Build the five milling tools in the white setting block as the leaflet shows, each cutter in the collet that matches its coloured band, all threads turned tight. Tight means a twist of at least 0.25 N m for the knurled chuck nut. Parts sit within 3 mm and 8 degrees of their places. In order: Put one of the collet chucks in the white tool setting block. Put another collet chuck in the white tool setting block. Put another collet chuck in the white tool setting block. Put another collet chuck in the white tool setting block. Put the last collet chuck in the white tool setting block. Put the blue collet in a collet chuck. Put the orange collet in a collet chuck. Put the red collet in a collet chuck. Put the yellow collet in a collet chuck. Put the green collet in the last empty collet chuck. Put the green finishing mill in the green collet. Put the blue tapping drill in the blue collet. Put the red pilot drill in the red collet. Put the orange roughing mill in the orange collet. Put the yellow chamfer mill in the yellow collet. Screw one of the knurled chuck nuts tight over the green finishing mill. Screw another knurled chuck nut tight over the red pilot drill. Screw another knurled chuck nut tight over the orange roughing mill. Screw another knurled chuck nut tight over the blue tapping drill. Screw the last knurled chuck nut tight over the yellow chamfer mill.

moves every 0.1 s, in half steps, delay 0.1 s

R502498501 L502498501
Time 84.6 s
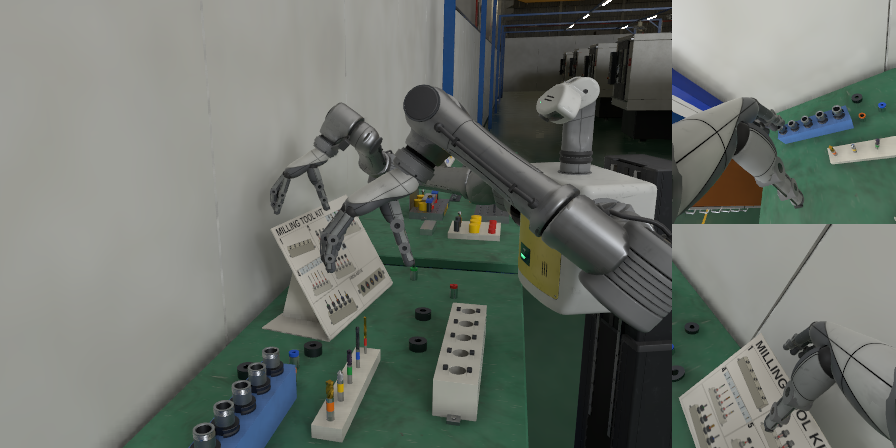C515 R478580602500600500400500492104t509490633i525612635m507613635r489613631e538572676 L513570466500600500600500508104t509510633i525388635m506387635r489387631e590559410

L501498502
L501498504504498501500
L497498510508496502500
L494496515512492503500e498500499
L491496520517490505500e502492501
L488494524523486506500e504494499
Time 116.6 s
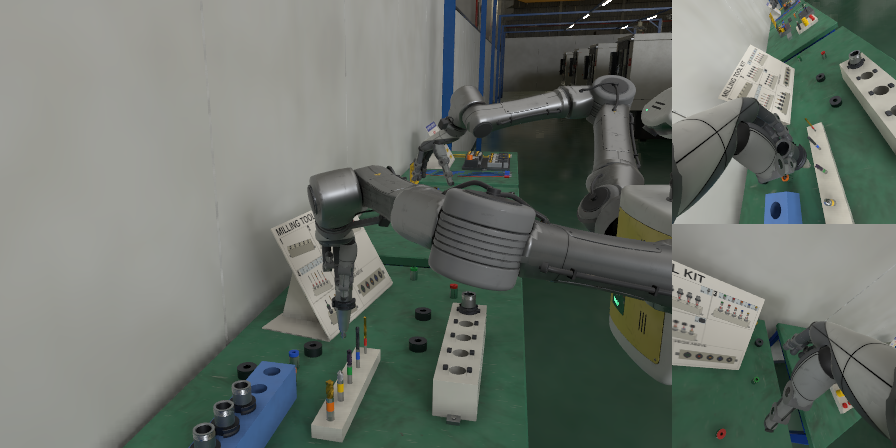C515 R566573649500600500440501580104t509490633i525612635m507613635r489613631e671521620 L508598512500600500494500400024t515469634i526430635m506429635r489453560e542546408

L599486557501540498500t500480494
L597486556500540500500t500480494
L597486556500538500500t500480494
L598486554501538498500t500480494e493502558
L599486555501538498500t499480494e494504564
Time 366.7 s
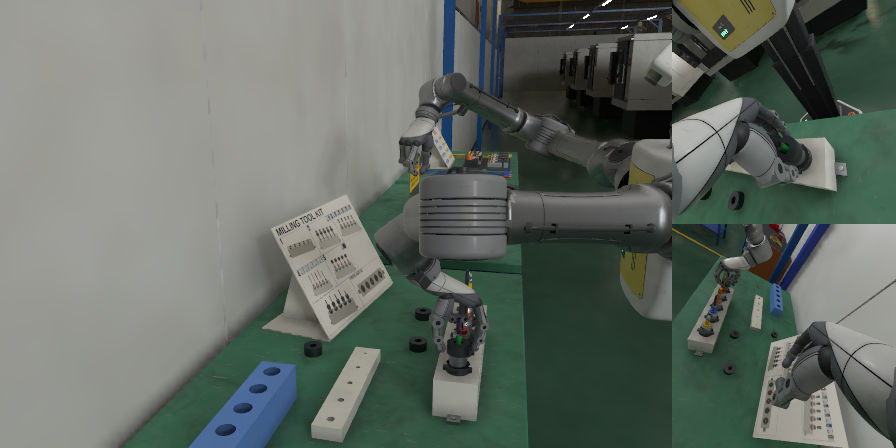C515 R554566633500600500435500424008t517534623i518568624m507547580r489543571e649548656 L555623498500600500404500473045t514480634i526419635m507419635r489456571e539541414

L503498497500504500500t500499500
L503498497500502500500
L502500499500470500500
L501500496500434500500t500499500i500502500m500502500e523488450
L502498494500416500500t501495500i500505500m500505500
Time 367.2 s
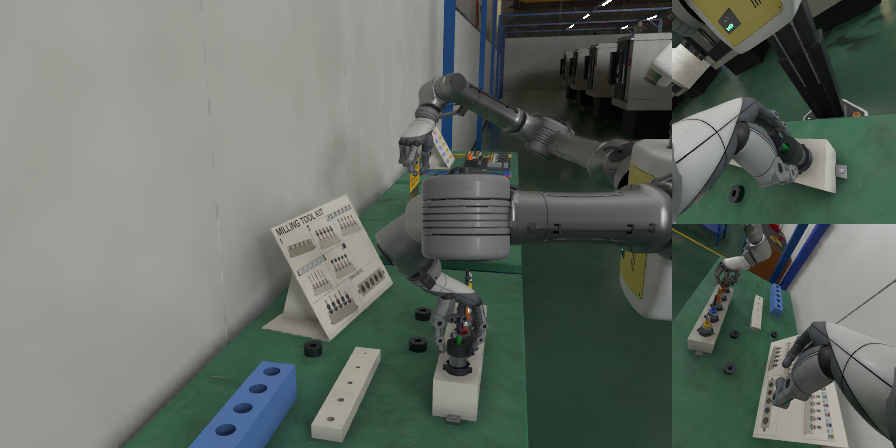C515 R554567633500600500435500424008t517534623i518568624m507547580r489543571e649548656 L555623498500600499411499454044t514479634i526419635m507419635r489456571e541540409

L502498494502426501500i500505500
L503498497502494501500i500504500m500504500e503498497
L502500499502568501500t500494499i499503499m500503499e472516553
L499500502501604498500t501483496i499508498m500508497r500500497
L499498502499612498500t502476493i499511497m500512496e458524599
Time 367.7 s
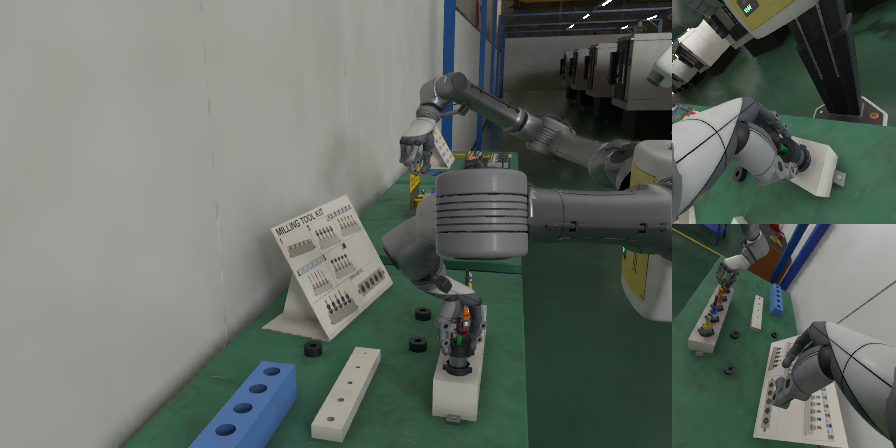C515 R554566633500600500435500424008t517534623i518568624m507547580r489543571e648548656 L555623497500600500406500466035t514475634i525423635m507423635r489456570e540541412

L502498499498614499500t501478494m500510496r500500497
L504498499499614502500t501479494i499512497m500512496r500500497e470512600
L504498499499614502500t501481495i498511498m500511497r500500497
L503498497498614501500t501486497i499508499m500508498e483504589
L503498497498614501500t500495499i499502499m500502499r500500501
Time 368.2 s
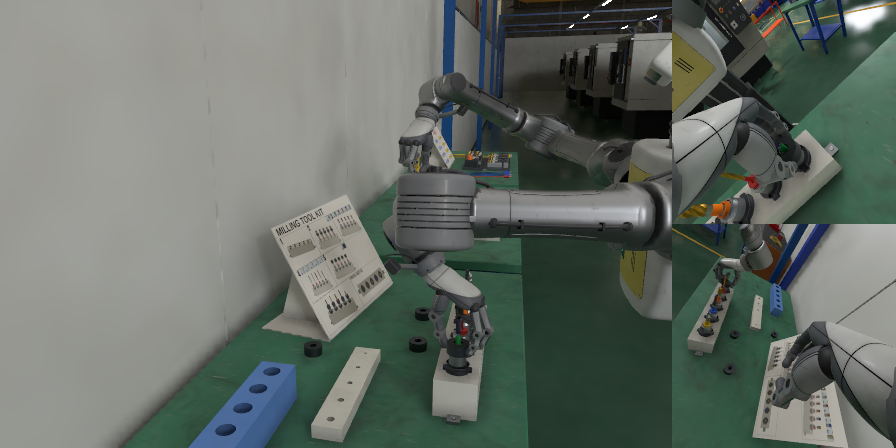C515 R554566633500600500435500424008t517534623i518568624m507547580r489543571e649548656 L555623498500600501423500563034t514474634i526425635m507424635r489456565e533544436

L502498499498598501500t500499500i500499500m500499500r500500502e494500564
L502498499499522502500t500499500i500498500m500499500
L501498496499440502500t500500499m500499500r500500501
L500498494500396500500i500499500m500499500e507498442
L499498496500392500500t500501500i500498500m500498500
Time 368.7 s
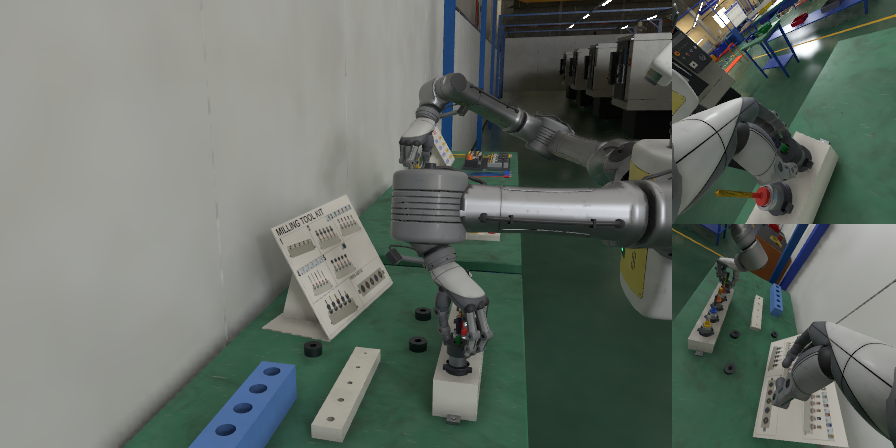C515 R554566633500600500435500424008t517534623i518568624m507547580r489543571e649548656 L555623498499600500422500563038t514477633i526422635m507422635r489456567e533543436

L501498496500416500500i500499500
L502498499500444500500
L502498499502458499500t500501500m500499500r500500501
L501498498502462501500e509498467
L501500496500464500500r500500501
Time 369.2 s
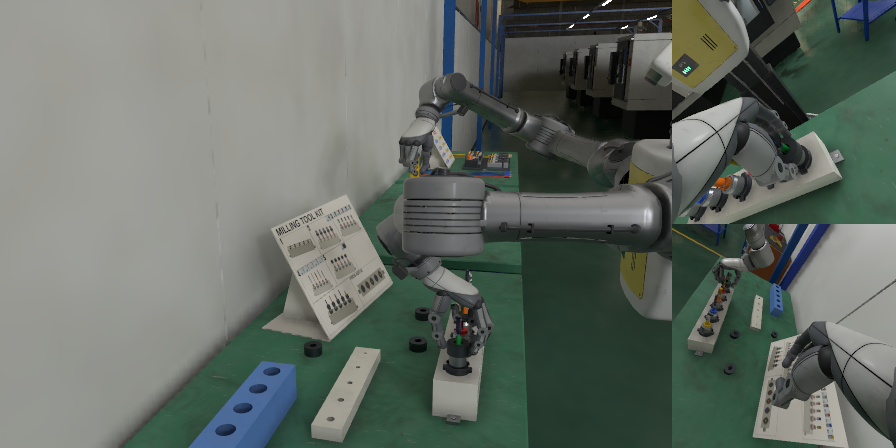C515 R554567633500600500435500424008t517534623i518568624m507547580r489543571e649548656 L555623498500600500401500512041t514478634i526421635m507420635r489456568e535543424

L501500496500458500500r500500501
L501500496502432501500t500501500i500499500r500500502e521488443
L501498496502404501500t500499500i499502500m500502500r500500503
L503498497502390501500t501496500i499504500m500505500
L503498497502404501500t500492499m500504499r500501500e538476427
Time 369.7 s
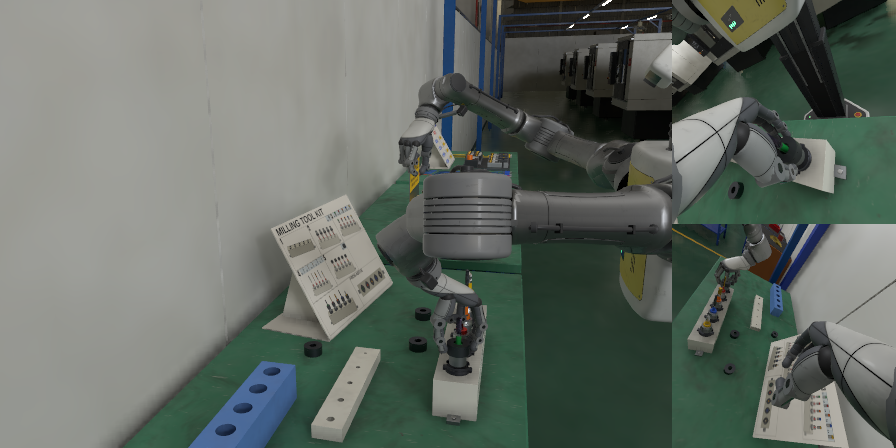C515 R554566633500600500435500424008t517534623i518568624m507547580r489543571e649549656 L555623498500600498416499446039t514477634i526422635m507422635r489456571e542540408

L503498497502480501500t501481496i499509498m500508497r500500497
L501498498502562501500t503470491i498515496m500513495
L501500502501604498500t502475493i499513497m500511496r500500497e458530582
L501498502501612498500t502477494i499514497m500512497r500500497
L502498499500614500500t502476493r500500497e464516600
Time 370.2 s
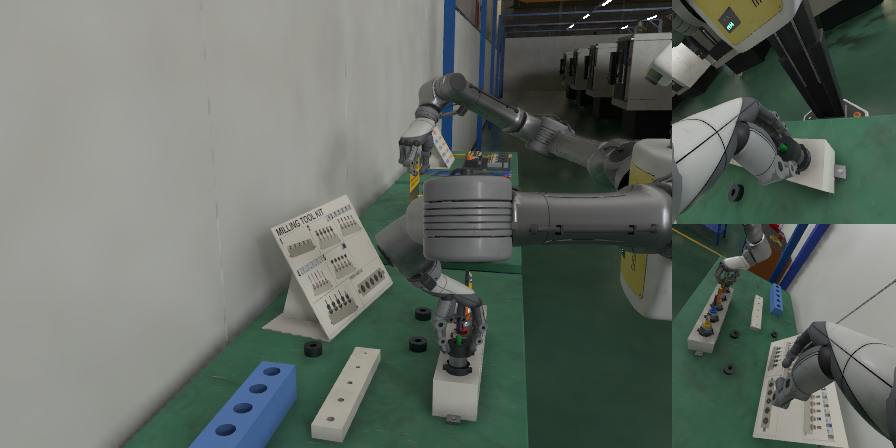C515 R553567633500600500435500424008t517534623i518568624m507547580r489543571e649548656 L555623497500600500401500486034t515473633i526423635m507424635r489456567e538542417

L502498499500614500500t501479494i498513497m500511497r500500497e470506606
L504498499498614501500t501482495i498511497m500509497r500499497
L502498499498610501500t500488497i499507498m500506498
L501500496500464500500t500495500i500502500m501501500r500500501e505500472
Lt500501500i501501500m501497501
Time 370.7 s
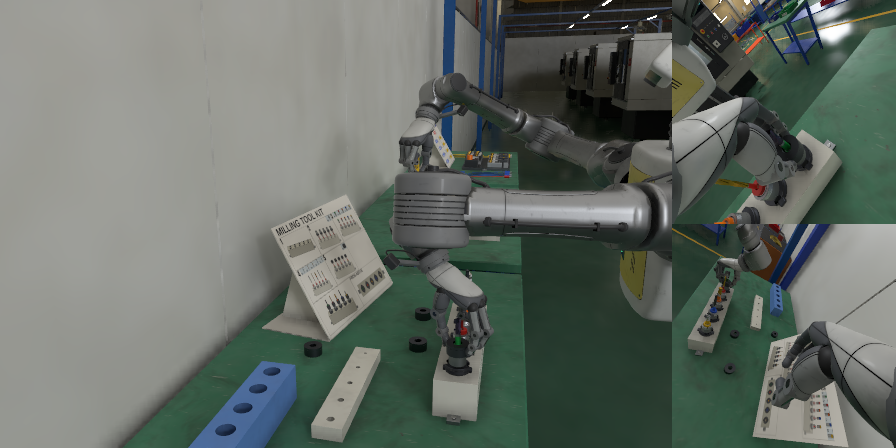C515 R554567634500600499435499424008t517534623i518568624m507547580r489543571e649548656 L556623499500600500412500547033t515474634i526423635m506427634r489456564e534544432

Li500500501m500496501
R502498494 Lt500499499i500499500m500498500
Lt500499500m500498500
L501496502t500500501i500505500m501500500r500500506
hold
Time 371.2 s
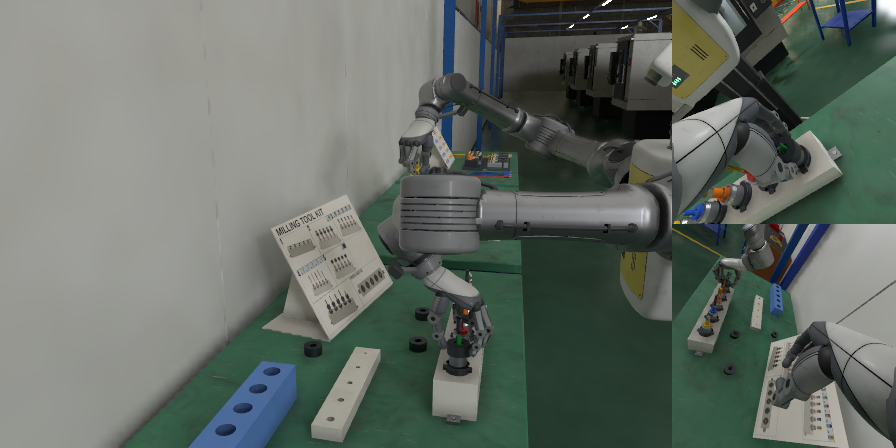C515 R554567633500600500435500424008t517534623i518568624m507547580r489543571e649548656 L555623498500600500405500530038t514476634i526422636m506422635r489456566e534543428

L501496498499500502500t500497500i499503500m500502500
L501498498499502502500t501487497i498506498m500506498r500500499
L501498498500506500500t502479495i498509497m500509497r500500497
L501500498500512500500t501482495m500507497
L502500499500518500500t501480494i499511497m500509497r500500497
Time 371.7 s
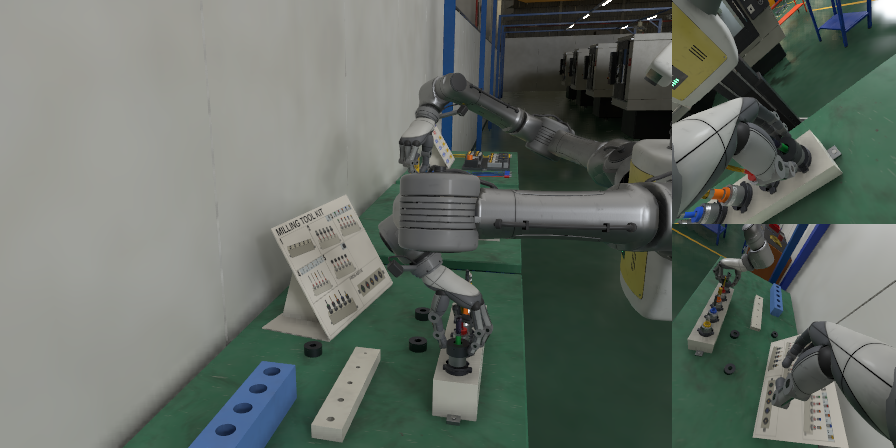C515 R554567633500600500435500424008t517534623i518568624m507547580r489543571e649548656 L555623498500600500406500535034t515474634i526423636m507423635r489456568e534543429

L502500499500526500500t501477494i499513497m500510497r500500497
L503500497500534500500t501477494r500500497
L503498497500536500500t502474492i498515496m500512496r500499497e495498534
L503498497500530500500t502471491i498516496m500513496r500499497
L501498496500516500500t502467488i498518495m500514495r500499497
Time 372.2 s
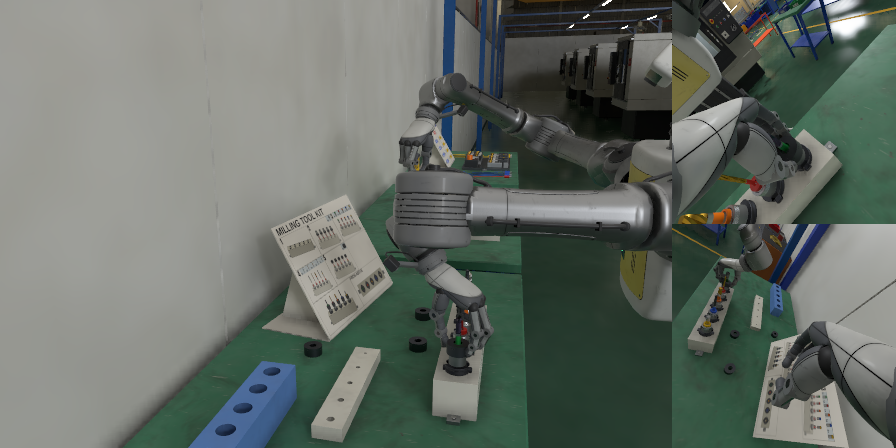C515 R554567633500600500435500424008t517534623i518568624m507547580r489543571e649549656 L555623498500600500418500558033t515473634i525423635m506425634r489455564e533543435

Lt502468489r500499497
Lt502468489
Lt502468489r500499498
Lt502468489r500499499
Lt502468489
L501498496500500500500t501468489
Lt501468489
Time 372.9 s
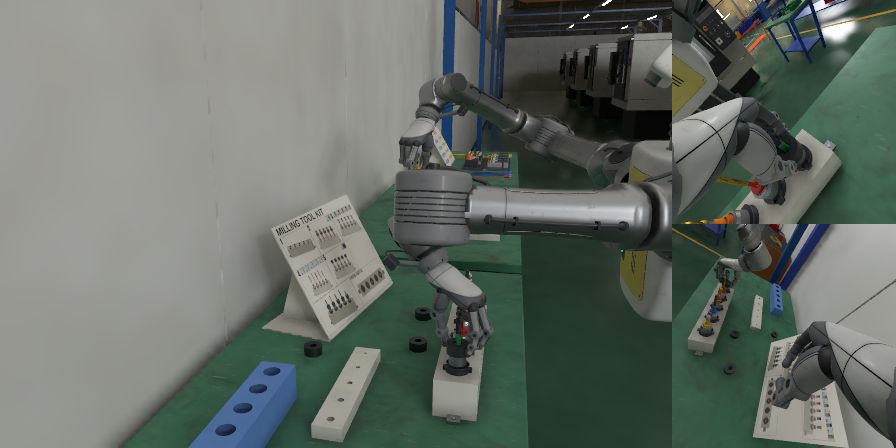C515 R554567633500600500435500424008t517534623i518568624m507547580r489543571e648549656 L555623498500600500419500559032t515473634i525423635m506425634r489454560e533543436

Lt501468489
Lt501468489
Lt500479494i499512497m500508497
Lt500495499i500503499m500502499
Lt500501500i500499500m500499500
hold
Li500499500m500499500
Lt500500499i500499500
L502500499t500503500i500496500m500497500
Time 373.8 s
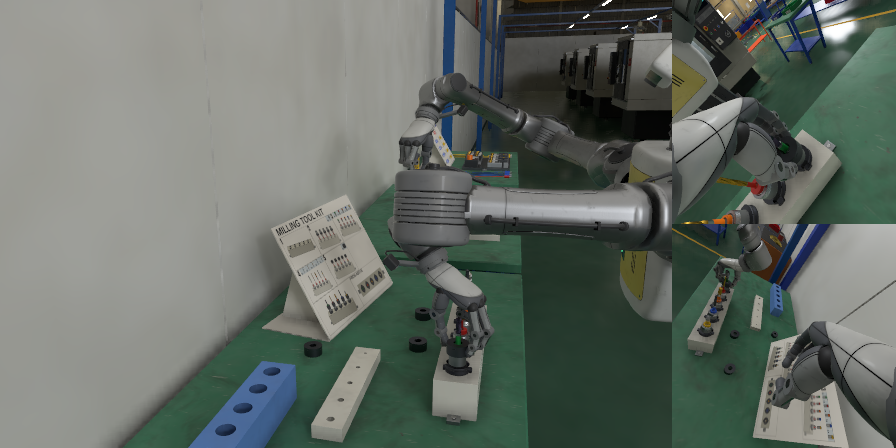C515 R554567633500600500435500424008t517534623i518568624m507547580r489543571e649549656 L555623498500600500419500559038t514476634i526421635m505423635r489454560e533543436

Lt499505500m501495500r500502504
Li500498500m501495500r500501506
Lt500502500m501498501r500501507
Li500501500r500501506
Lr500501505
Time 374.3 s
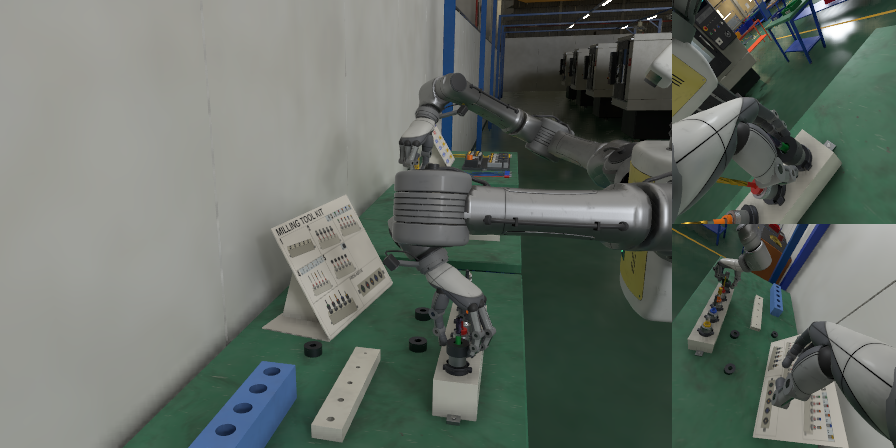C515 R554567633500600500435500424008t517534623i518568624m507547580r489543571e649549656 L555623498500600500419500559045t514480634i526418635m507418635r489455567e533543436

Lr500501504
hold
hold
L501496496500502500500t500498501i500503500m500503500
L499496496t501495501i500506500m500506500
L499498496499504502500t501492500i500509500m500509500
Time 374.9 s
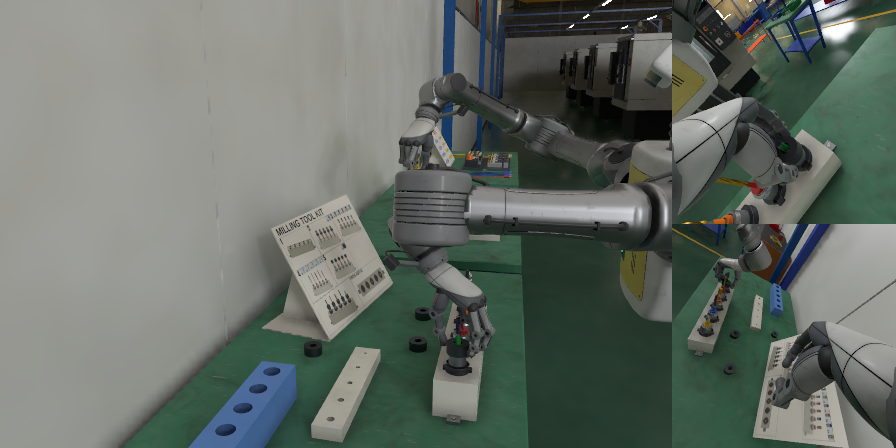C515 R554567633500600500435500424008t517534623i518568624m507547580r489543571e649549656 L555623498500600500420500560043t514479634i526420635m507420635r489456571e533543436

L501498496499504502500t501495500i500505500m500505500
L501500496500508500500t500499499i500502499m500501499
L501502498500516500500t501486497i499507498m500506497r500500499
L501502498500526500500t503472492i498513496m500512495r500500497
L501500498500532500500t504464487i498519495m500517494
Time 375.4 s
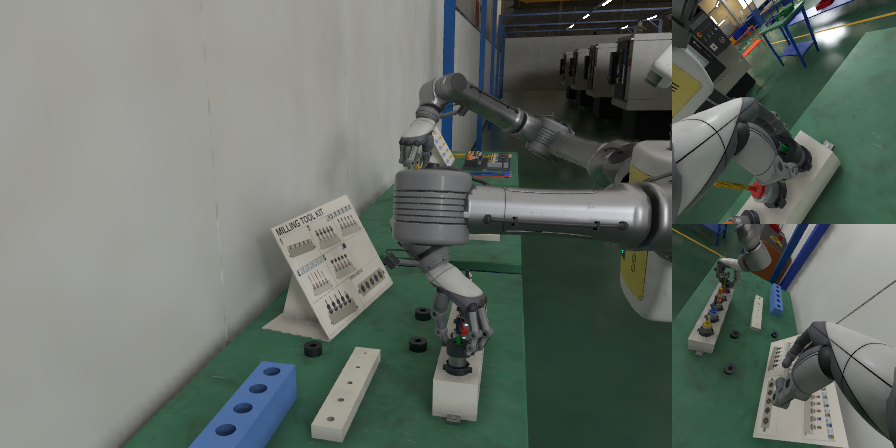C515 R554567633500600500435500424008t517534623i518568624m507547580r489543571e648549656 L555623498500600500426500567035t514475634i526423635m506425635r489456571e533544438

L501498496500534500500t503466488i498519495r500500497
L501500496502534501500t503466488r500500497
L501498496502522501500t503467488i497519495r500500497
L501498496499510502500t503467488r500500497
Lt503467488r500499497
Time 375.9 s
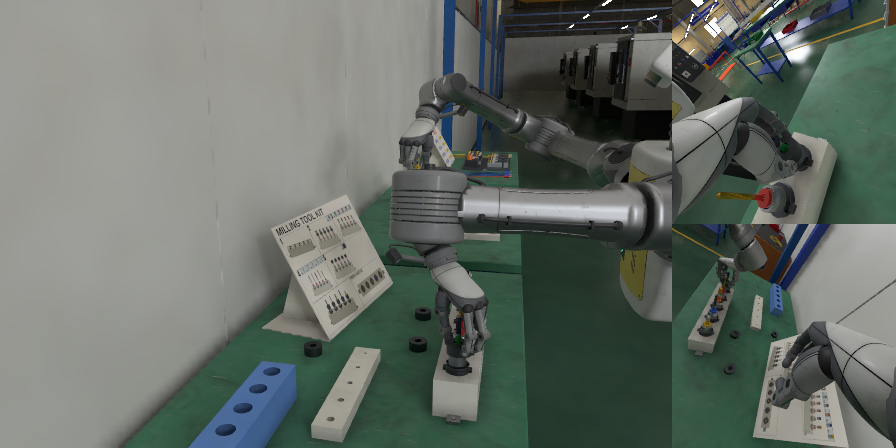C515 R554567633500600500435500424008t517534623i518568624m507547580r489543571e649549656 L555623498500600500443500582033t515473634i526423635m506425635r489456566e532544441

Lt503467488r500499497
Lt503467488i498520494r500499497
Lt502467488r500499497
Lt502475492i499515496m501512496r500499499
Lt500491498i499505499m500504499r500500501
